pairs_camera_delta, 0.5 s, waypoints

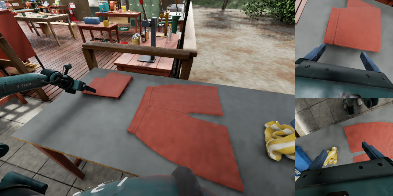R 348 62 215, 0 74 67, -94 -22 24, 110. L -368 -51 711, 17 18 97, 97 16 -20, 110. Base. Head 15 42. Camera 1307, 0 -74 -67

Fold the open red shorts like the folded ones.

R: position x=+56 y=+52 z=+13 rotation rx=+0.2 ry=+22.3 rz=+22.1 | L: position x=+0 y=+0 z=+0 | base forward=+0 left=+0 turn_left=+0.0
